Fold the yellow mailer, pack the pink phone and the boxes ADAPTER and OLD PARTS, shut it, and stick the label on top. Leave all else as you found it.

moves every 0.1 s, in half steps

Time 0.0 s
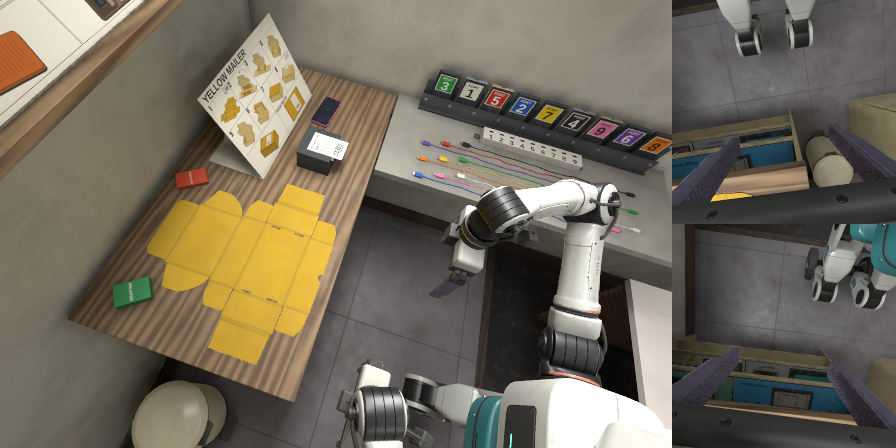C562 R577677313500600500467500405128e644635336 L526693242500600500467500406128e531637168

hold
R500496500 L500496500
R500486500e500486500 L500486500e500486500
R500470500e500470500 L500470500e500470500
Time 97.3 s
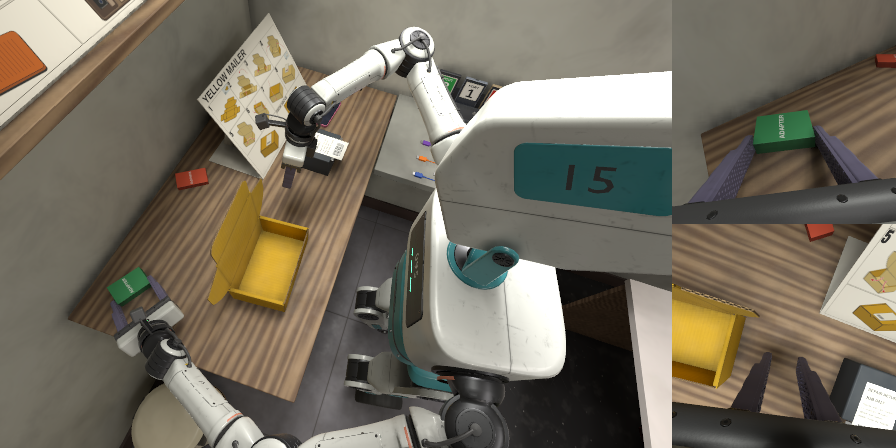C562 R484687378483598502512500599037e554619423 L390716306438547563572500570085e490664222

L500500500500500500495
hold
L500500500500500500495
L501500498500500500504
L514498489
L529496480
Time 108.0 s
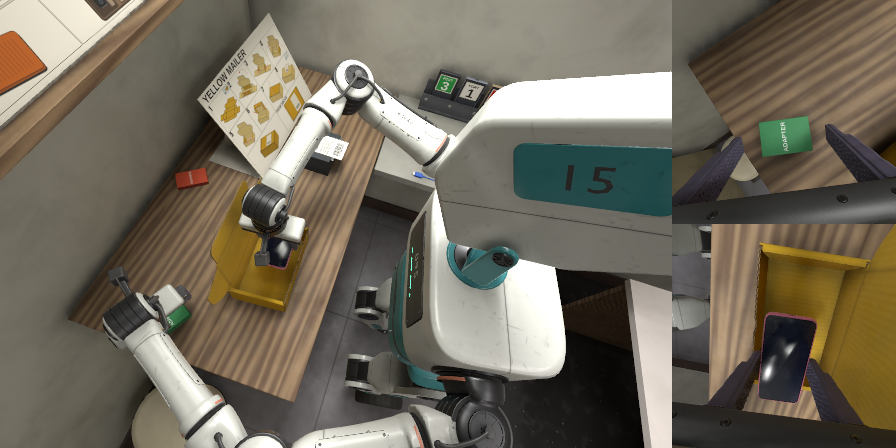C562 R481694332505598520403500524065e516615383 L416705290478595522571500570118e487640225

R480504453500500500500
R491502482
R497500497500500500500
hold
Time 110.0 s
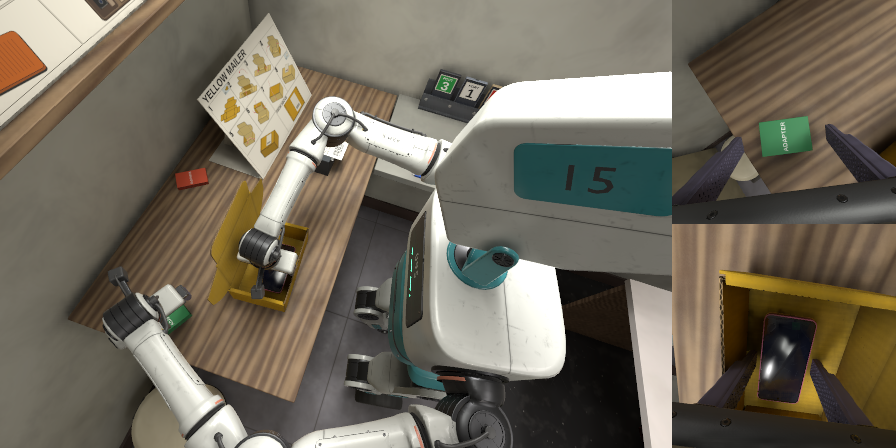C562 R479718326505598520403500524077e509629375 L416705290478595522571500570118e487640225

R500470500
R500434500
R500402500500498504500e516440508
R501386503499494511500
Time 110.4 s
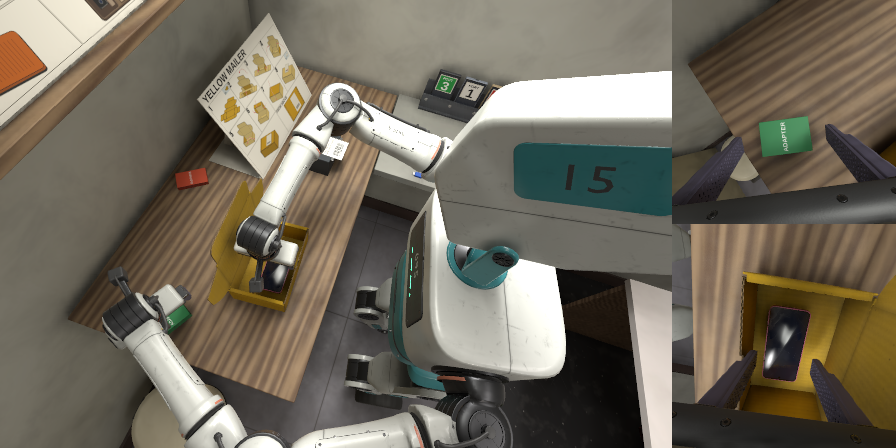C562 R479702326502598520403498522077e511621376 L416705290478595522571500570118e487640225

R508380512500490520500
R516384523499486530540
R523388537501490536540
R526392549501498536540
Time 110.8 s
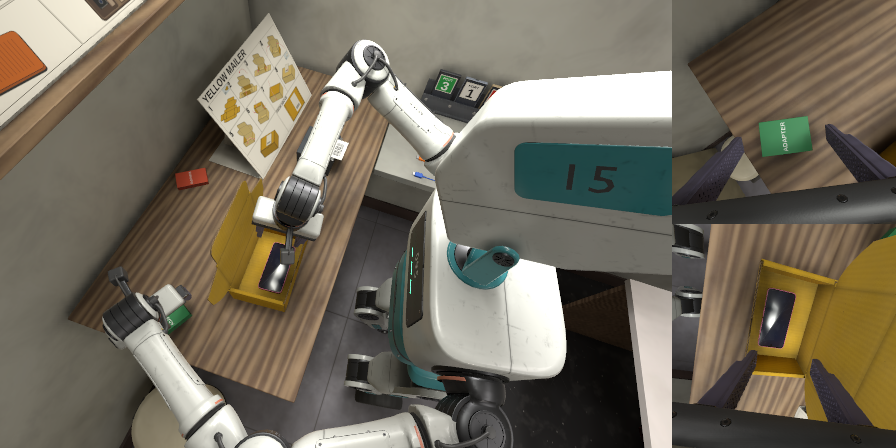C562 R483677332477596519404474515077e522606387 L416705290478595522571500570118e487640225

R525396560497506536540
R518402570494512537540e591464575
R506410582492520536500
R488420592488528536500
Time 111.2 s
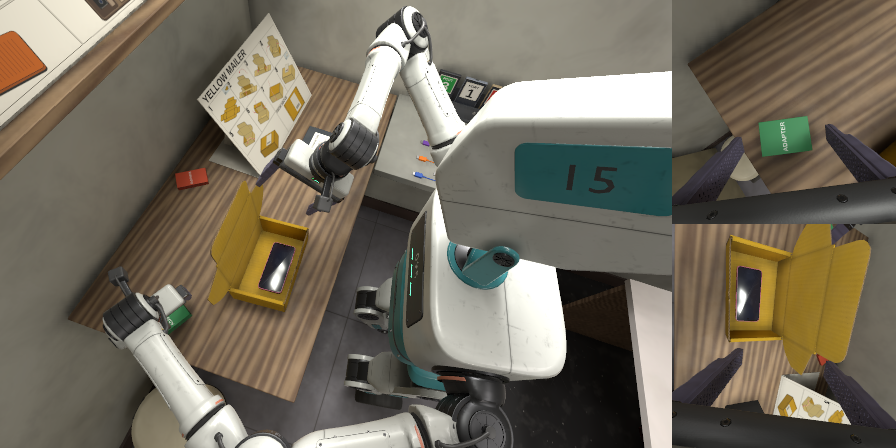C562 R485656348453586518418450527117e542598404 L416705290478595522571500570118e487640225

R462442597481532535500
R436462596477536536500
R415486588475538530500
R402506578475536526500e508536526 L500504500
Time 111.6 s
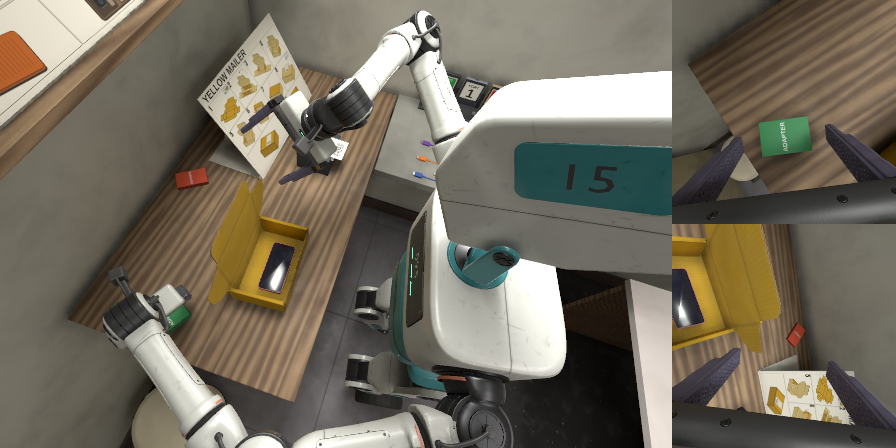C562 R470649368438576518443440557125e553607417 L416705290478595522571500570118e487640225

R396524568475534521500e491532514 L500522500500502500500
R393536559472534518500e476532504 L500542500
R391548551473532516500e463530494 L500552500
R389554544474530514500 L499548502500500500470
